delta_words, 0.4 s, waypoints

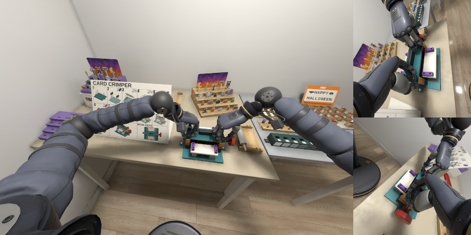R 203 410 322, 0 100 0, -100 0 -2, 19, tips 15 29 124, 24 63 125, 6 63 124, -10 42 57, -22 41 52. L 54 410 342, 0 100 0, -90 0 -43, 19, tips 13 -30 124, 24 -64 125, 6 -63 125, -10 -41 57, -22 -41 52. Base. Camera 522, 0 67 74, 100 0 0

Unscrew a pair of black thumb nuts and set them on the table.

R right 0 ccw 42 open 4t500497500i500502500m500502500r500499500l500499500 L away 1 ccw 43 open 2t501502500i501499500m500498500r500500500l500500500 B500500500
